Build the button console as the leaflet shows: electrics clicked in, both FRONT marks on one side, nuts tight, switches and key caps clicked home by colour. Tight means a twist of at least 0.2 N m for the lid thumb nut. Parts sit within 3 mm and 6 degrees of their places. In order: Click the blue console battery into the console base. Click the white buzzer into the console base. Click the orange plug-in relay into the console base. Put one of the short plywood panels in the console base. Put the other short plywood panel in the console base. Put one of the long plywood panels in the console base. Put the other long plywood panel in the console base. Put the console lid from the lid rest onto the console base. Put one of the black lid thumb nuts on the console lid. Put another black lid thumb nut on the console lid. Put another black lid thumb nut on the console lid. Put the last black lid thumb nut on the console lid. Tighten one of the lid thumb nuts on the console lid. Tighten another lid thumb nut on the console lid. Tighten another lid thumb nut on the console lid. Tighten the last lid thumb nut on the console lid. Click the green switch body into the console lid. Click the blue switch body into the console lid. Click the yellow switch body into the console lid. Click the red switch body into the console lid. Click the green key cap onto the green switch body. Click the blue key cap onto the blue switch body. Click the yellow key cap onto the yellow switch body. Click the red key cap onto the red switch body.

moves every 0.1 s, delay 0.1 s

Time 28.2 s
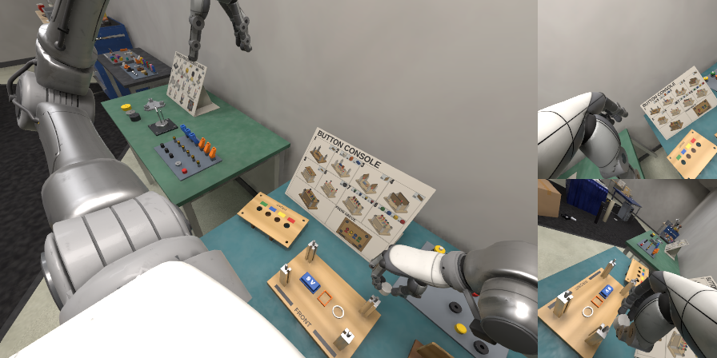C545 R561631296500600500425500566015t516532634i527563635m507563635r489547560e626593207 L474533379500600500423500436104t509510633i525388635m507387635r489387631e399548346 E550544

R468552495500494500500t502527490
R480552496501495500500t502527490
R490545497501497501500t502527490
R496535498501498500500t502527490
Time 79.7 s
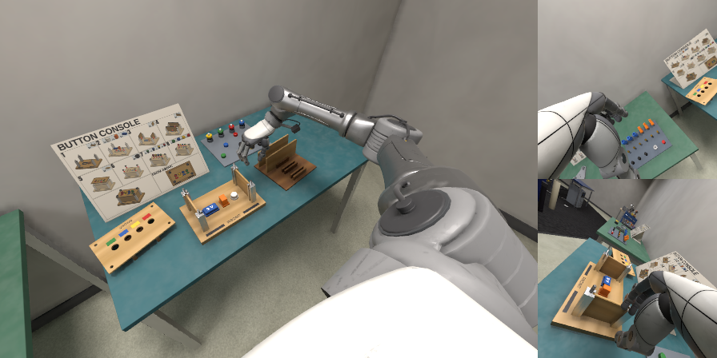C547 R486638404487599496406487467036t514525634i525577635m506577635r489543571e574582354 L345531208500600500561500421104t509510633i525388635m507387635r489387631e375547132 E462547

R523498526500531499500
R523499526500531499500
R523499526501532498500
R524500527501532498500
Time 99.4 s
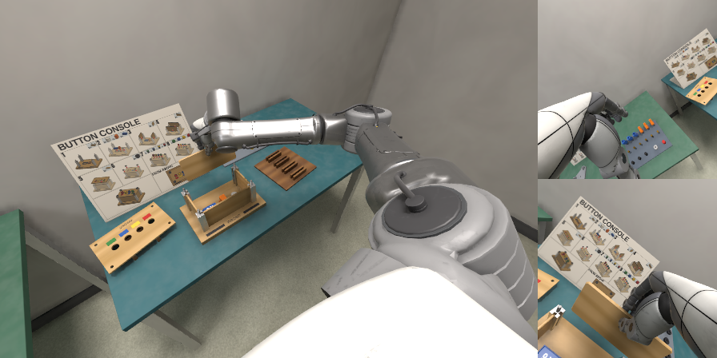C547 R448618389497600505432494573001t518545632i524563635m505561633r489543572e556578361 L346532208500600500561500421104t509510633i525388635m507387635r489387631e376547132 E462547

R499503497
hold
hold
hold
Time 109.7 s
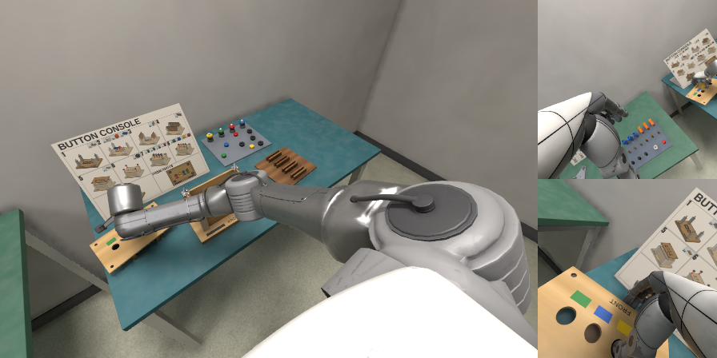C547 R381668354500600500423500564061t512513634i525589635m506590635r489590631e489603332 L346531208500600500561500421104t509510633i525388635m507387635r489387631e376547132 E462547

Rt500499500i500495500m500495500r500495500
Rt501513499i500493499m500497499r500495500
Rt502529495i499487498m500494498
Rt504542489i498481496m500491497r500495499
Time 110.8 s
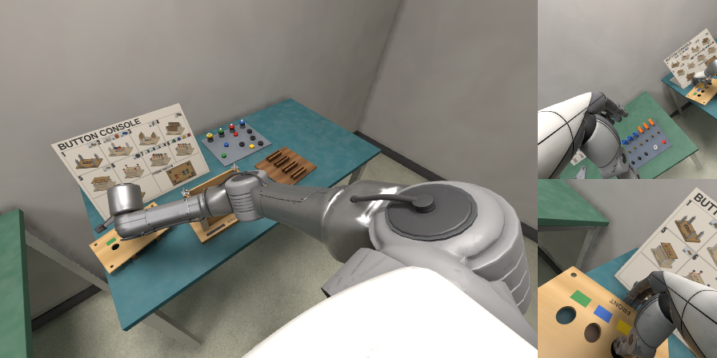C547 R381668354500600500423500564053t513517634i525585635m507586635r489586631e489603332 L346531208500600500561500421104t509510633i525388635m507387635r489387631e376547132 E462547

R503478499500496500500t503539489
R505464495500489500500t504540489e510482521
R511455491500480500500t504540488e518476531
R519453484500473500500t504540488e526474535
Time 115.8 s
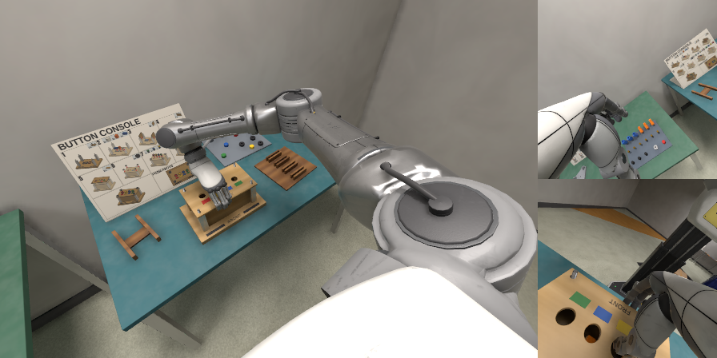C547 R458646365502600502562501421053t513517634i525585635m507586635r489586631e518569362 L346531208500600500561500421104t509510633i525388635m507387635r489387631e376547132 E462547

Rt503539488
Rt502530493i499483497m500491498r500496499
Rt501511499i499494500m500497500r500499500
Rt500499500i500501500m500501500r500501500
hold
Ri500501500m500501500r500501500
Rt500500499m500501500r500501500
Rt500498500i500503500m500503500r500503500
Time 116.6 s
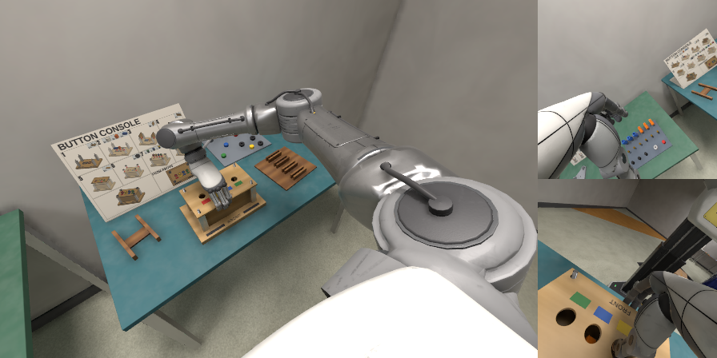C547 R458646365502600502561501421058t513514633i525587636m507588636r489588631e518569362 L346531208500600500561500421104t509510633i525388635m507387635r489387631e376547132 E462547

Rt499494500i500507500m500507500r500506500
Rm500506500r500506500
Rt500498500i500503500m500503500r500503500
Ri500499500m500499500r500499500
Ri500498500m500497500
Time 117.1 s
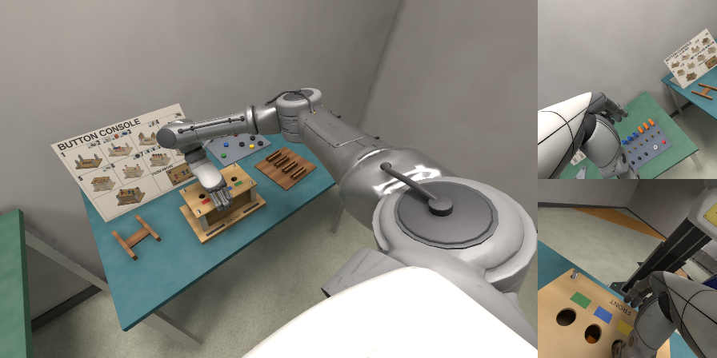C547 R458646365502600502561501421069t512509634i525593636m507594636r489593631e518569363 L346531208500600500561500421104t509510633i525388635m507387635r489387631e376547132 E462547

R501497500t500501500i500498500
R501488500
R502478500
R502466499e502477505
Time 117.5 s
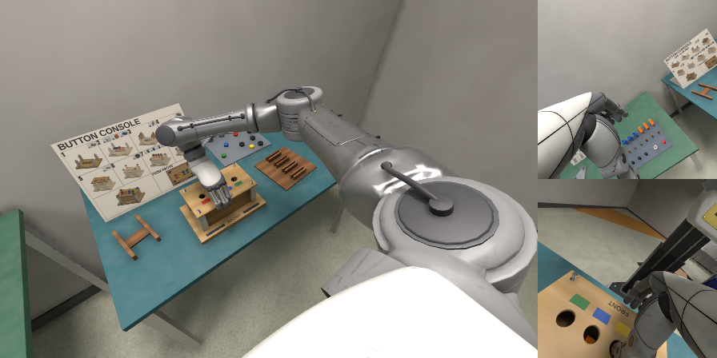C547 R458643365502600502561501421065t512510634i525591636m507591636r489592631e518568363 L346531208500600500561500421104t509510633i525388635m507387635r489387631e376547132 E462547

R502459499e499465506
R501466500e499470503
R501479500
R501490500
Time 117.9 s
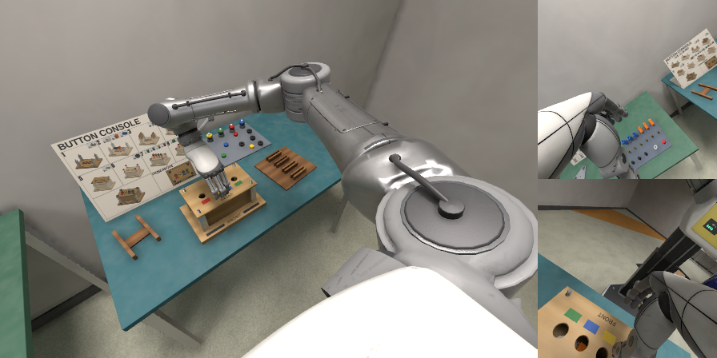C547 R458630365502600503561501421065t512510634i525591636m507591636r489592631e520556365 L346532208500600500561500421104t509510633i525388635m507387635r489387631e376548132 E462547

hold
hold
hold
hold
B500496502
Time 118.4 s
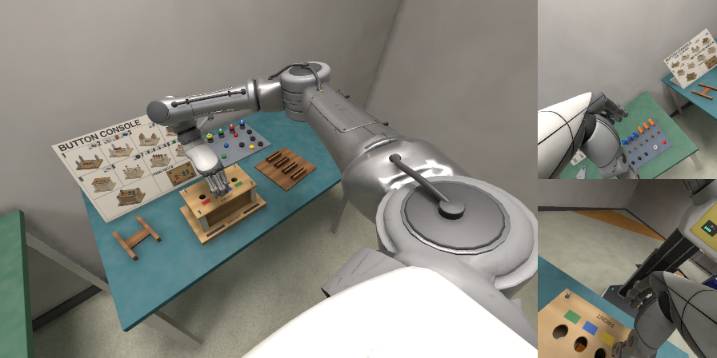C547 R458629365502600502561501421065t512510634i525591636m507591636r489592631e520556365 L346532208500600500561500421104t509510633i525388635m507387635r489387631e376548132 E462547

B501490504
B502482508
B504474511
B505466514
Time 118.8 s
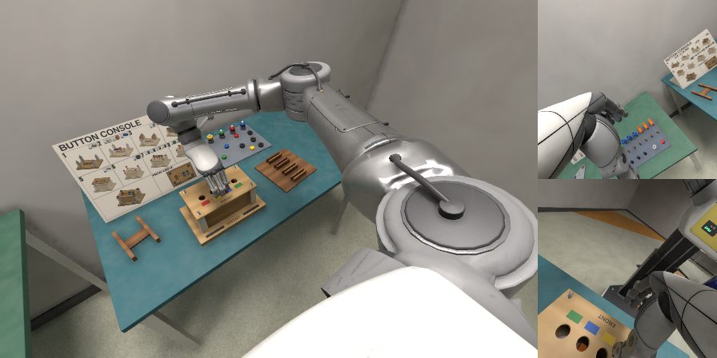C547 R459629366502600503561501421065t512510634i525591636m507591636r489592631e521556366 L346533209501600500561500421104t509510633i525388635m507387635r489387631e377548133 E462547

B505460516
B506453519
B507448522
B508442524
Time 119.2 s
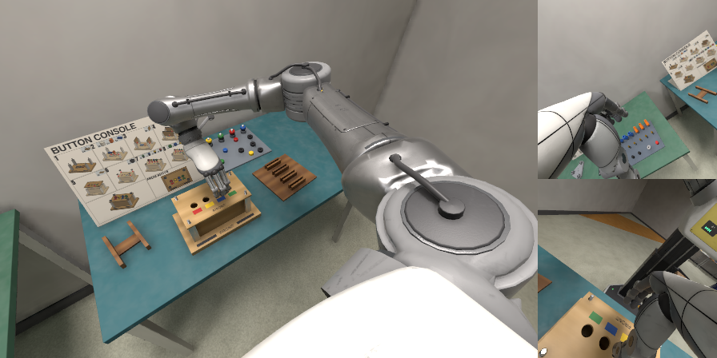C547 R459629366502600502561501421065t512510634i525591636m507591636r489592631e520556365 L346532209500600500561500421104t509510633i525388635m507387635r489387631e376547132 E462547

B509438525
B510434527
B511431529
B511428530
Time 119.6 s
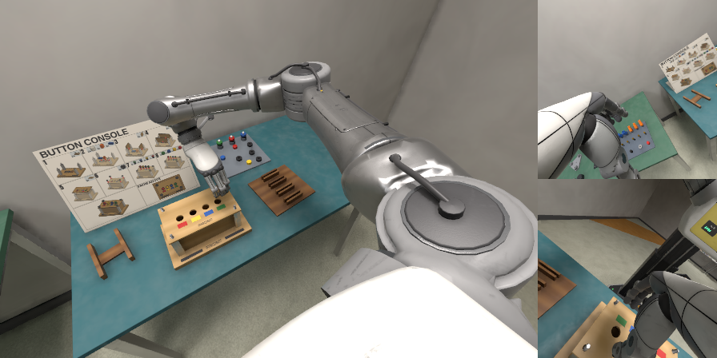C547 R458629366502600502561501421065t512510634i525591636m507591636r489592631e520556365 L346532209500600500561500421104t509510633i525388635m507387635r489387631e376548132 E462547

B511427530
B511426530
B511427530
B510428530
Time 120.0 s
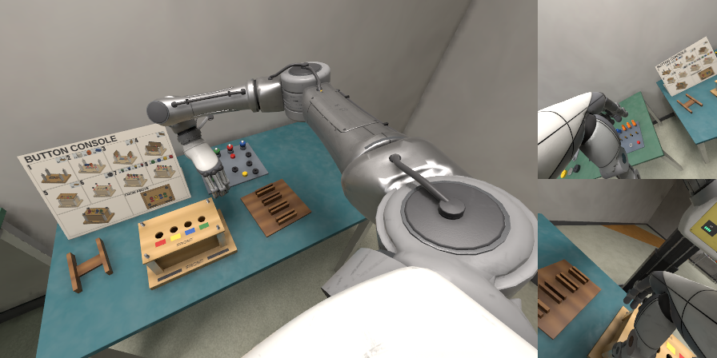C547 R458629365502600502561501421065t512510634i525591636m507591636r489592631e519556365 L346532208500600500561500421104t509510633i525388635m507387635r489387631e376548132 E462547

B510430529
B510432528
B509436527
B509441525
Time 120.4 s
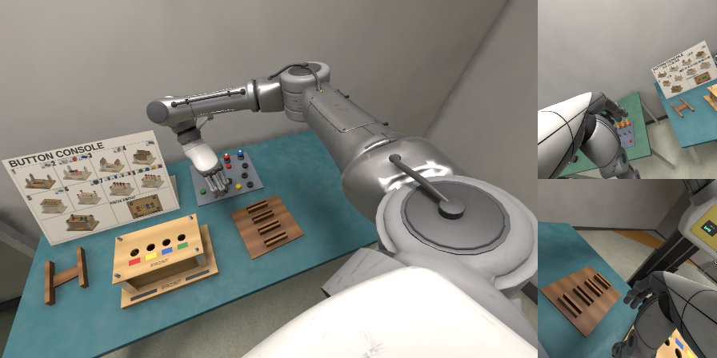C547 R458629365502600502561501421065t512510634i525591636m507591636r489592631e520556367 L345532208500600500561500421104t509510633i525388635m507387635r489387631e379548133 E462547

B508446523
B507451520
B506457518
B505464515
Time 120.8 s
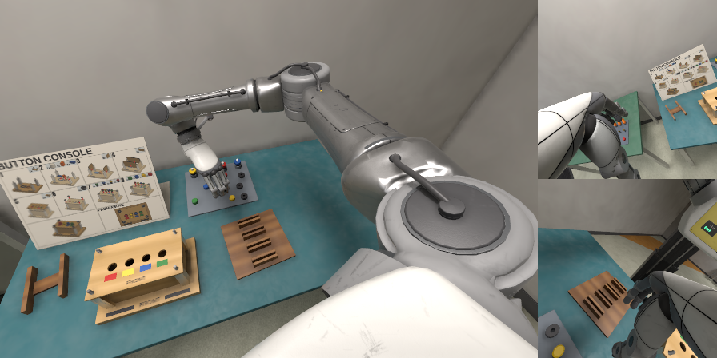C547 R458629365502600502561501421065t512510634i525591636m507591636r489592631e519556364 L346532208500600500561500421104t509510633i525388635m507387635r489387631e376548131 E462547

B504471512
B502478509
B501486506
B501494503
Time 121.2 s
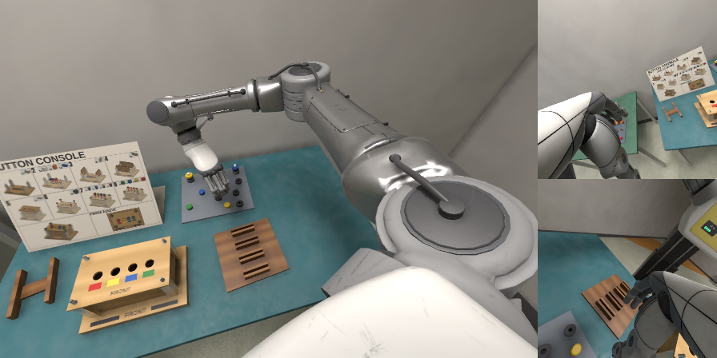C547 R458629365502600502561501421065t512510634i525591636m507591636r489592631e519556365 L346532208500600500561500421104t509510633i525388635m507387635r489387631e376548131 E462547

hold
hold
hold
hold
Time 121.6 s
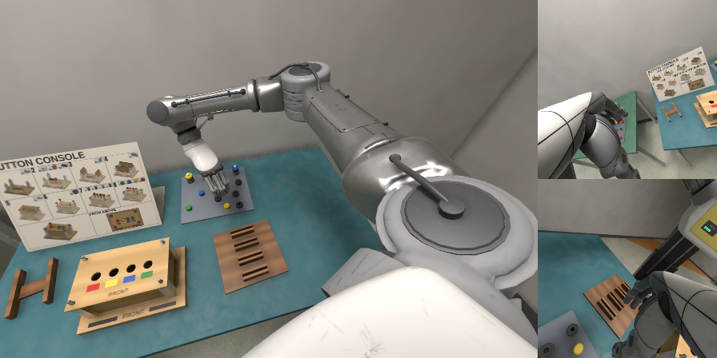C547 R458629365502600502561501421065t512510634i525591636m507591636r489592631e520556365 L346533208500600500561500421104t509510633i525388635m507387635r489387631e376548132 E462547

hold
hold
hold
hold
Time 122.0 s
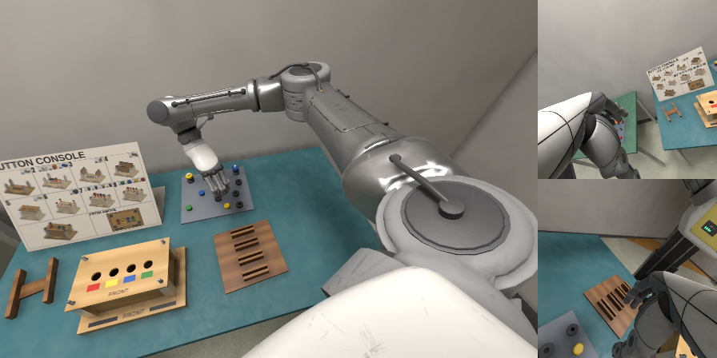C547 R458629365502600502561501421065t512510634i525591636m507591636r489592631e520556365 L346532208500600500561500421104t509510633i525388635m507387635r489387631e376548132 E462547

hold
hold
Ri500501500
Rt499496501i500505501m500503500r500494499
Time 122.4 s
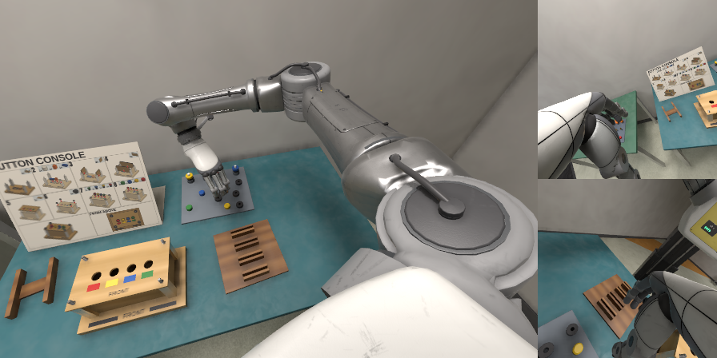C547 R458629365502600502561501421065t512510634i525591636m507591636r489592631e520556365 L346532208500600500561500421104t509510633i525388635m507387635r489387631e376548132 E462547

Rt498489501i501513501m500510500r499475490
Rt497483500i501514500m500517500r499455466
Rt498485499i500512499m500518500r500460450
Rt499491498i500509498r501480454
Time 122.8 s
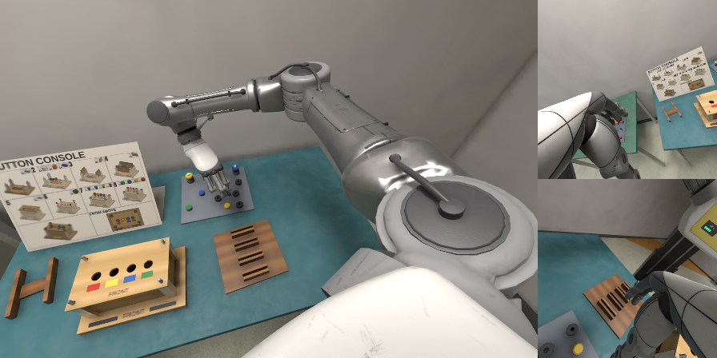C547 R458629365502600502561501421098t509493634i526607636m507607636r488547598e520556365 L346532208500600500561500421104t509510633i525388635m507387635r489387631e376548132 E462547

hold
hold
Rr500500497
R500503503500505500500t501506501i501500500m500497500
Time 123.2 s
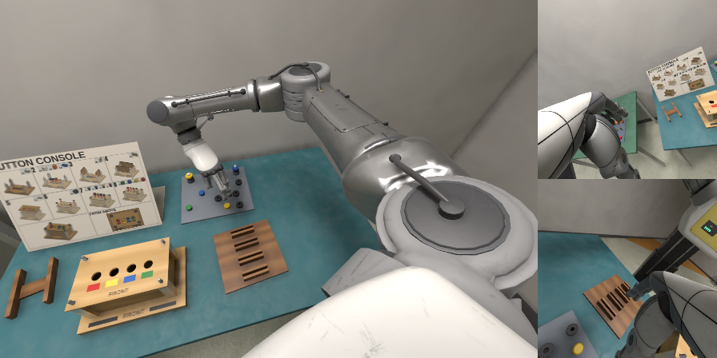C547 R458629365502600502561501421104t509490633i525610636m507612636r489543573e520556365 L346532208500600500561500421104t509510633i525388635m507387635r489387631e376548132 E462547

R497512509500514500500t501509501i500496500m500494500
R495519514500522501500t502511501i500493500m500491500
R495520516500528501500t502511500i500494499m500490500
R496518515500531501500t502511500m500489500
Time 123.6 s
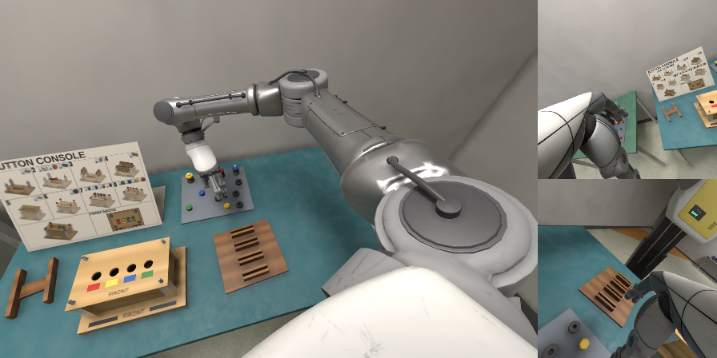C547 R456635369502600502542501409087t510501634i525602637m507605636r489543571e519559365 L346532208500600500561500421104t509510633i525388635m507387635r489387631e376548132 E462547

R496517513500531501500t502510500i500496499m500489500e508510499
R497516513500531502500t501505500i500493500m500489500e508508501
R497516513500532502500t501504500i500490500m500494500
R497516512500532502500t501503500i500489500m500495500
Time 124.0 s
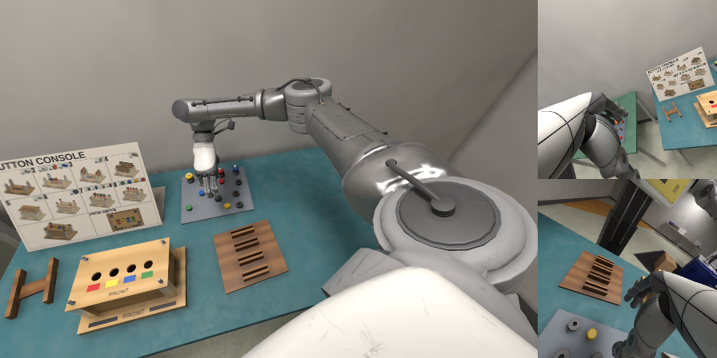C547 R453643376502600500492500400064t512511634i525594636m507590636r489543571e524565365 L346532208500600500561500421104t509510633i525388635m507387635r489387631e376548132 E462547

R496516512500531501500t501504500i500497500m500496500
R496518513501531501500i500497500
R496520513501532502500t500502500m500498499e517508500
R497520512501529502500t500509499i500494499m500495498r500501498
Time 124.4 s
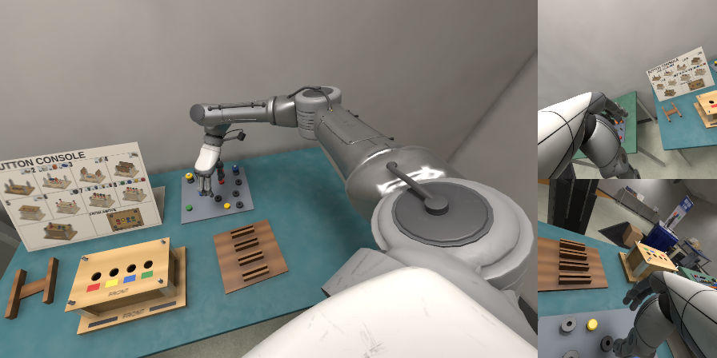C547 R451650380502600500454501411056t513515634i525588636m507586636r489543571e528568364 L346532208500600500561500421104t509510633i525388635m507387635r489387631e376548132 E462547

R498521509501525502500t500501500i500499500m500500499r501500500
R499517506501518502500t500499500m500501501
R500509503i500501500r500500501
R501501501500502501500
